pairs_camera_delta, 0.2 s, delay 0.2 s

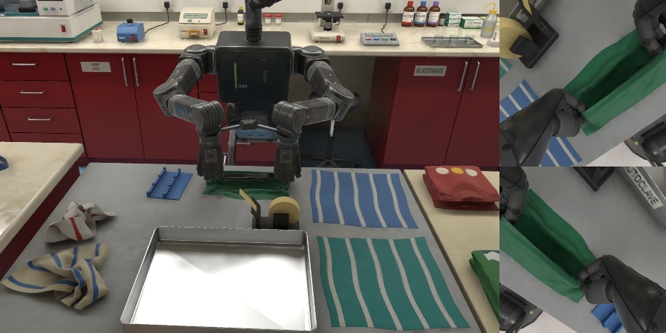R -99 16 1313, -2 29 96, 3 96 -29, 0, tips 14 55 118, 25 51 124, 3 58 127, -12 49 122, -28 51 109. L 101 18 1306, 10 29 95, 9 -96 28, 0, tips 14 -58 117, 26 -56 126, 3 -55 126, -12 -49 121, -28 -51 109. Base. Camera 1520, 0 -86 -51

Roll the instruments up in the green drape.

R: position x=+0 y=+0 z=+0 grip=+10 thumb thumb_x=+2 thumb_y=-24 thumb_z=+7 index index_x=-4 index_y=+6 index_z=+1 middle middle_x=+1 middle_y=-1 middle_z=-2 ring ring_x=+0 ring_y=+8 ring_z=+0 little little_x=+0 little_y=+8 little_z=+0 | L: position x=+0 y=+1 z=-1 grip=+10 thumb thumb_x=+2 thumb_y=+27 thumb_z=+8 index index_x=-5 index_y=-1 index_z=-1 middle middle_x=+1 middle_y=-3 middle_z=+0 ring ring_x=+0 ring_y=-7 ring_z=+0 little little_x=+0 little_y=-9 little_z=+0 | base forward=+0 left=+0 turn_left=+0.0
